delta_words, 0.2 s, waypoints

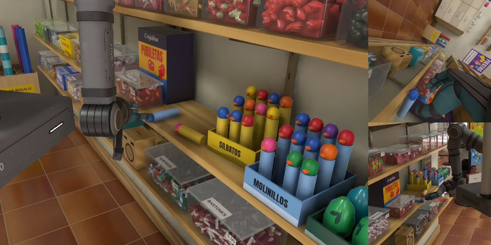R -100 301 739, 67 30 68, -71 -1 70, 40, tips 13 13 105, 18 66 106, 3 66 105. Camera 1025, 1 40 91, 100 -2 0

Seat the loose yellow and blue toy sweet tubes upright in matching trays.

R right 8 down 24 away 18 tipnear 1 ccw 2 open 1t500500500i500500500m500500500
